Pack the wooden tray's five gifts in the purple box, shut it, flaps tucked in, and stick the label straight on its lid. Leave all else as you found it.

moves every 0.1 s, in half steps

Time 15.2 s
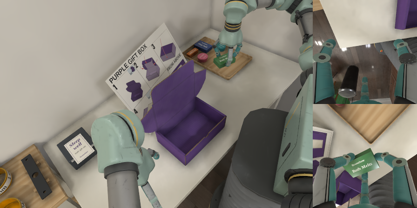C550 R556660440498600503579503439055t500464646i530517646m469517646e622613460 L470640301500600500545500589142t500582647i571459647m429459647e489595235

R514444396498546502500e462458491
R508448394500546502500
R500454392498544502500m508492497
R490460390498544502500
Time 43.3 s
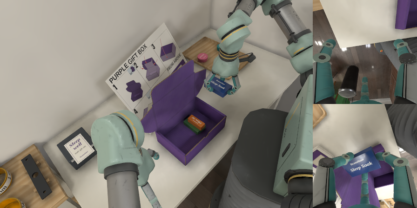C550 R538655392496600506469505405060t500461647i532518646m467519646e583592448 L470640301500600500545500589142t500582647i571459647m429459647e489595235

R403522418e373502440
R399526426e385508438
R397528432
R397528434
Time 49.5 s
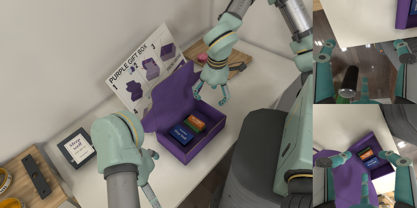C550 R528652382496600503462501407075t500455647i539523647m461522647e577571430 L470640301500600500545500589142t500582647i571459647m429459647e489595235

R607456564500512498500
R603458570498512498500
R597460578498512498500
R587466591500512498500e617560562
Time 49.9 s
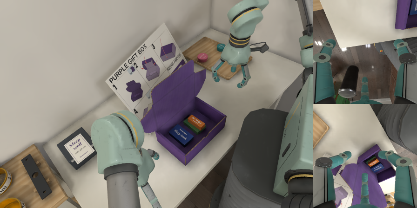C550 R549643397496600502455500411075t500455647i539523647m461522647e601573440 L470640301500600500545500589142t500582647i571459647m429459647e489595235

R572472603500512498500e603578562
R548482615500512496500e577588557
R520492622500512498500e553580545
R488504624500514498500e521564532
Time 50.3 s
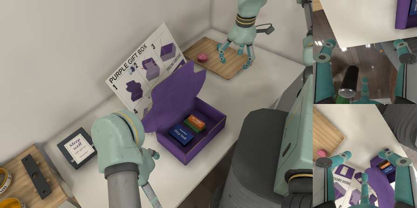C550 R556641415497600501449499414075t500455647i539523647m461522647e618588451 L470640301500600500545500589142t500582647i571459647m429459647e489595235

R464514619502514498500e498542522
R444524613502514496500e472522514
R430528607502512498500e454510507
R424532603502512498500e442506505
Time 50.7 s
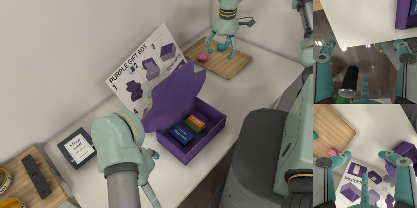C550 R546645438498600500442499419075t500455647i539523647m461522647e616594454 L470640301500600500545500589142t500582647i571459647m429459647e489595235

R422536601502512500500e436504503
R426540603502512500500e432510505
R432544605502512500500e430512503
R442548607502512500500e432522505
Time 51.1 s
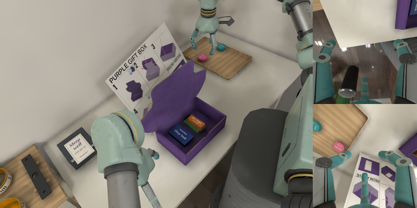C550 R533652456499600500436499423075t500455647i539523647m461522647e605595455 L470640301500600500545500589142t500582647i571459647m429459647e489594235

R454554609502512500500
R476562610502512500500
R500568608502512500500e472556516
R528574600502512500500
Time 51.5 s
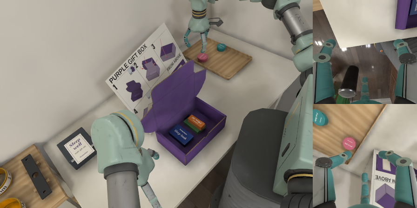C550 R529664475500600499430499428075t500455647i539523647m461522647e597602456 L470640301500600500545500589142t500582647i571459647m429459647e489595235

R549574591502512500500
R549560571502510500500
R537544549502508500500
R520524524
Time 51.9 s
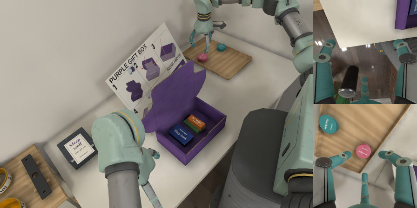C550 R536674487500600500426500432075t500455647i539523647m461522647e601610459 L471640301500600500545500589142t500582647i571459647m429459647e489595235

hold
R502500500
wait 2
R502496498
hold
R500494496
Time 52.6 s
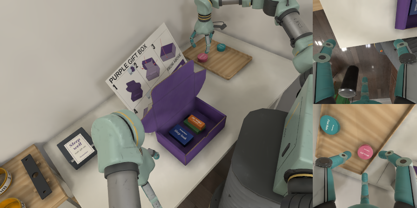C550 R536676489500600500426500433075t500455647i539523647m461522647e601611459 L470640301500600500545500589142t500582647i571459647m429459647e489595235

hold
hold
hold
R500516496t500504500i497498500m503498500
R500536496i496498499m504498499
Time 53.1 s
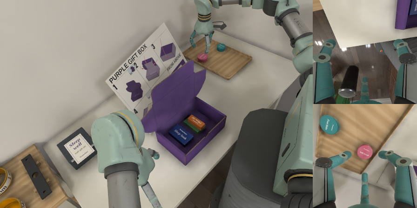C550 R536676488500600500426500433074t500455647i539522647m461522647e601611459 L470640301500600500545500589142t500582647i571459647m429459647e489595235

R500558496t500503500i497499500m503499500
R500564496t500503500i496498500m504498500
R502560496500498500500t500501500i499500500m501500500
R502548498t500499500
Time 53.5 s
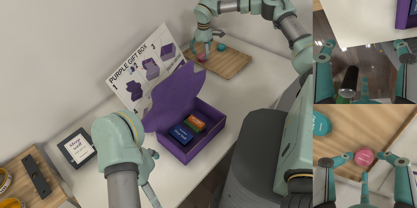C550 R536687488500600500426500433065t500460647i535520647m465520646e600617460 L470640301500600500545500589142t500582647i571459647m429459647e489595235

R502534498t500499500i501500500
R500522498500500500500m499500500
R502512498
hold
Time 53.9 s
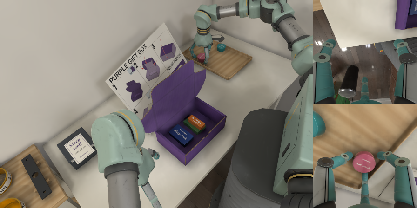C550 R536693488500600500427500432067t500459647i536520646m465521646e600619461 L470640301500600500545500589142t500582647i571459647m429459647e489595235

hold
hold
Rt500504500i496498500m503498500
Rt500512500i490494500m510494500
Rt500512500i490494500
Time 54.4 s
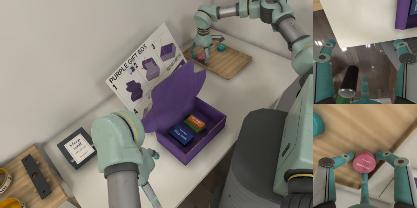C550 R536693488500600500427500432059t500463647i533519647m467519646e600620461 L470640301500600500545500589142t500582647i571459647m429459647e489595235

Rt500503499i496498499m504498499
Rt500504498i494497498m507496498
Rt500507497i489494496m511494496
R500492498i490494496
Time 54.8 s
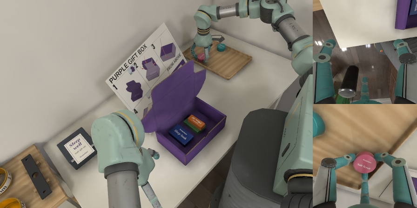C550 R536693488500600500427500432051t500466646i529516646m471517646e600620461 L470640301500600500545500589142t500582647i571459647m429459647e489595235

R500474496i490495497
R498450494
R490432474
R483426448500496500500m510494497
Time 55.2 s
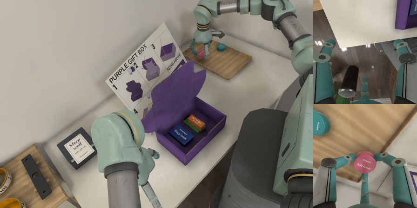C550 R535685486500600500427500432051t500466646i529516646m471517646e600617460 L470640301500600500545500589142t500582647i571459647m429459647e489595235

R481436414500490500500
R490450392500486500500
R510460382500482500500
R528460380500480500500e534476497
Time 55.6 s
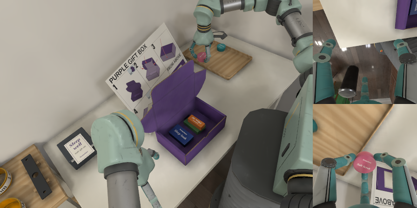C550 R534676467500600501433500426051t500466646i528516646m470516646e603611460 L470640301500600500545500589142t500582647i571459647m429459647e489595235

R542458383498480500500
R550458383498480500500
R554460385498480500500
R556460387498480500500
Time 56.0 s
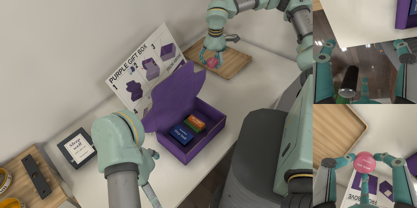C550 R542670449500600501442500419051t500466646i528516646m470516646e612608459 L470640301500600500545500589142t500582647i571459647m429459647e489595235

R552460385498480498500
R546462383498480498500
R534464379498480498500e480468492
R520468376498480500500e458460487
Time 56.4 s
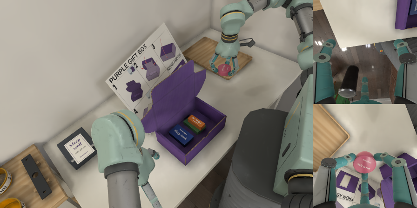C550 R551663425500600501454500411051t500466646i528516646m470516646e614605458 L470640301500600500545500589142t500582647i571459647m429459647e489595235

R500474374498480500500
R480480374498480500500
R456486379498480498500
R436494385498480500500
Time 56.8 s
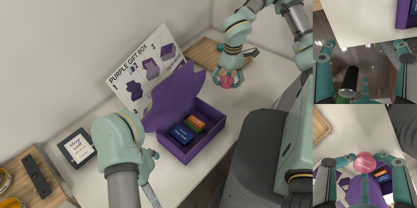C550 R548660406500600501464501407051t500466646i528516646m470516646e598596454 L470640301500600500545500589142t500582647i571459647m429459647e489595235

R420500395498480500500e359468450
R410506405498480500500e363478442
R401510414498482500500e369488436
R397512420498480500500
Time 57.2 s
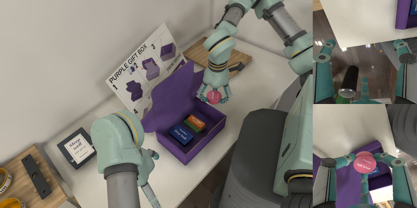C550 R530661387501600501477501403051t500466646i528516646m470516646e574591444 L470640301500600500545500589142t500582647i571459647m429459647e489595235

R395514424498480502500
R395514426498480502500
R395516426498480502500
R399516430498482502500
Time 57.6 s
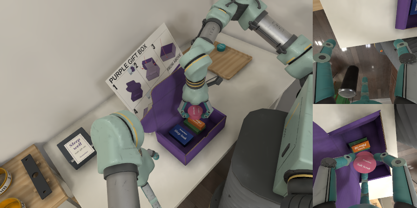C550 R511664373501600500489500401051t500466646i528516646m470516646e554593430 L470640301500600500545500589142t500582647i571459647m429459647e489595235

R417516443500484502500
R441514459500488502500
R470508478
R490502492
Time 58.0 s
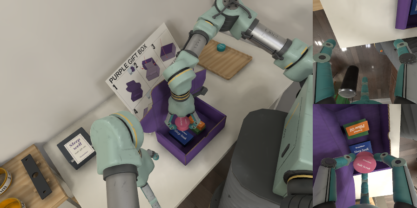C550 R501667365501600500496500400051t500466646i528516646m470516646e543595420 L470640301500600500545500589142t500582647i571459647m429459647e489595235

hold
hold
hold
hold
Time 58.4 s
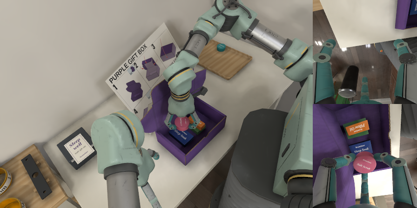C550 R500667365500600500496500400051t500466646i528516646m470516646e543595420 L470640301500600500545500589142t500582647i571459647m429459647e489595235

hold
hold
R504498504
hold
Ri492495497m510493496
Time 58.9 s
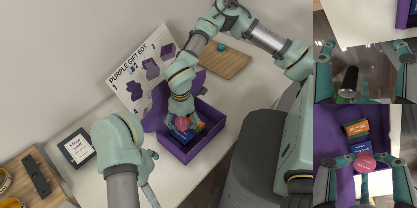C550 R501667366500600500496500400051t500466646i528516646m470516646e543595420 L470640301500600500545500589142t500582647i571459647m429459647e489595235

hold
hold
R504520500
R504546500
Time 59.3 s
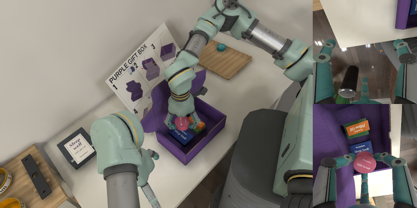C550 R501668366500600500496500400051t500466646i529516646m471516646e543596420 L470640301500600500545500589142t500582647i571459647m429459647e489595235

R504572500
R502580502
R502572502
R504556500
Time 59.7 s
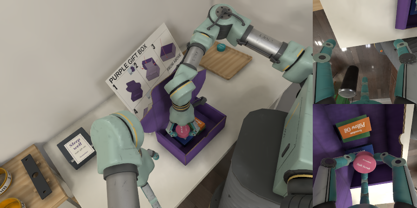C550 R500682366500600500496500400051t500466646i529516646m471516646e540604421 L470640301500600500545500589142t500582647i571459647m429459647e489595235

R504538500
R504524500
hold
hold
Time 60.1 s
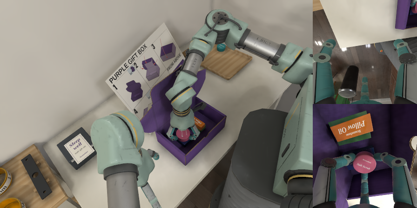C550 R501688366500600500496500400051t500466646i529516646m471516646e539608421 L470640301500600500545500589142t500582647i571459647m429459647e489595235

R502498500
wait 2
Rt500504499i496498499m505497499
Rt500499500i499500500m501500500
R504496502t500498500i501501500m499501500
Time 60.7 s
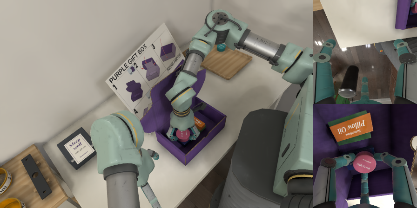C550 R501688366500600500496500400053t500465646i529516646m470517646e539608421 L470640301500600500545500589142t500582647i571459647m429459647e489595235

R504492502t500497500i502501500m498501500
R504474502t500497500i503502500m497502500
R504452502t500497500i503502500m497502500
R514428506t500497500i504502500m497502500
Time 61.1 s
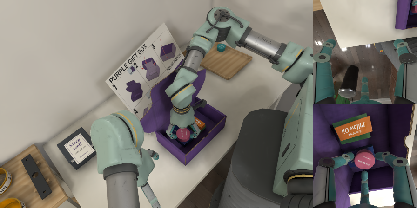C550 R501683366500600500496500400060t500462646i532518646m467518646e540606422 L470640301500600500545500589142t500582647i571459647m429459647e489595235

R528416516i503502500
R559428537m499501500e555448539
R585450553
R603466566500498500500m499501500
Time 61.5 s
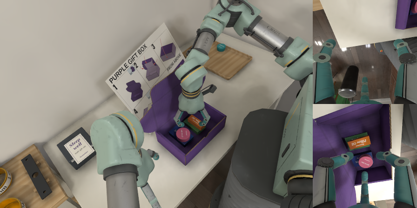C550 R512671373500600500496500400064t500460646i535519646m466519646e549597428 L470640301500600500545500589142t500582647i571459647m429459647e489594235

R607472568500496500500
R607472568500494500500
R607474570500492498500
R603474574500490498500
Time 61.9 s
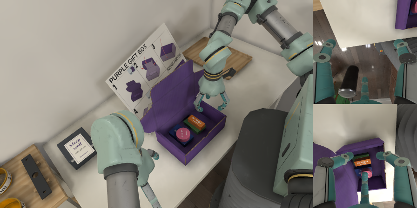C550 R530666386499600500500500400064t500460646i535519646m465520646e567594442 L470640301500600500545500589142t500582647i571459647m429459647e489595235

R597478582500490498500
R587482591500490498500
R576486601500492498500e635518546
R562492609500492500500e631524536
